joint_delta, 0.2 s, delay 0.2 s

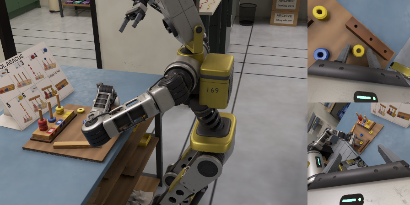R joints 80 75 -44 96 -47 88 -12, 408 -278 357, 20 79 -58, 77 -49 -40, 110. L joints 64 37 -82 115 -121 59 16, 419 10 31, 26 -49 -83, -88 -47 0, 51. Torso joints 375. Base. Camera -242 1321 885, 28 -83 -48, -95 -30 -3

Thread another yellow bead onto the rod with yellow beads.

L502500502502501503504473
